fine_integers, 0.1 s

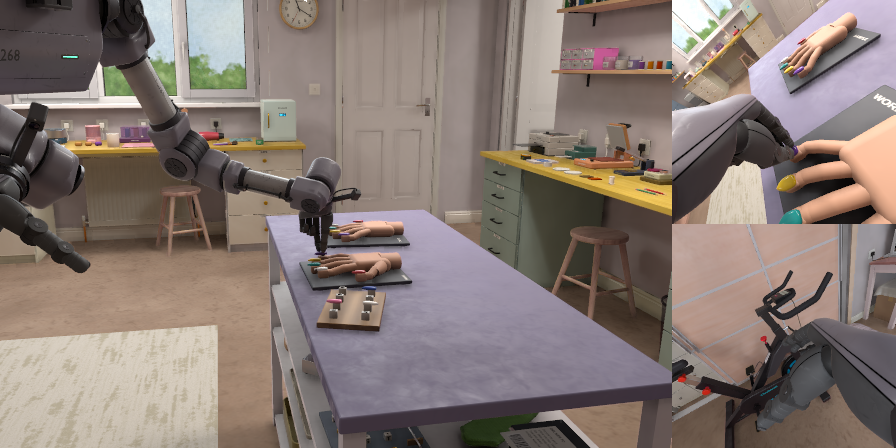R 390 -374 295, 78 -10 -62, -17 -98 -5, 96, tips 15 -12 123, 26 105 124, 5 106 125, -16 106 122, -40 102 103. L 331 602 59, 2 1 -100, 52 -86 0, 0, tips 15 -41 125, 21 -54 126, 5 -51 126, -11 -40 66, -27 -38 59. Base. Camera 843 -793 489, -31 92 -24, 95 32 0
39017,-37370,29536,27879,-2700,13612,9600,1500,-1204,12307,2592,10543,12444,500,10634,12532,-1610,10619,12174,-3973,10203,10318,33068,60198,5922,-30205,-8386,-357,0,1476,-4076,12473,2099,-5370,12561,500,-5121,12590,-1128,-3983,6632,-2706,-3765,5926,0,0,0

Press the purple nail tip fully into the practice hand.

39012,-37386,29539,27878,-2700,13611,9600,1499,-1201,12307,2591,10539,12445,500,10631,12533,-1610,10615,12175,-3972,10200,10320,33006,60070,5322,-30213,-8383,-359,0,1676,-5876,11773,1999,-4470,12161,500,-4221,12090,-1127,-3983,6432,-2706,-3765,5726,8,3,1
